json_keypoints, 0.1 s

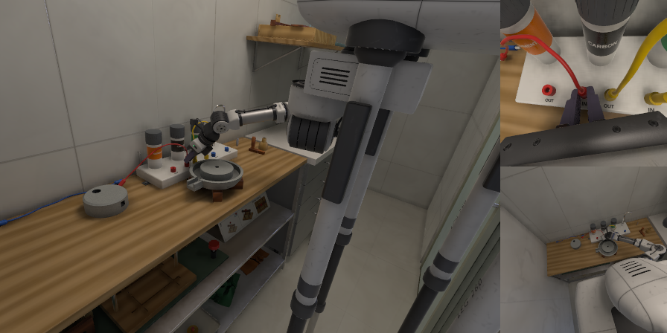R 750 -84 875, 58 14 -80, 25 -97 1, 12. Base. Camera 29 607 1325, 47 -77 -43, -82 -56 10
{"arm": {"points": [680.7, -101.2, 971.5, 745.7, -68.1, 874.9, 753.9, -99.5, 875.1]}, "base": [0.0, 0.0, 0.000]}

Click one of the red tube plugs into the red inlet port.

{"arm": {"points": [683.6, -101.1, 957.7, 746.8, -74.4, 858.7, 751.9, -94.2, 858.7]}}
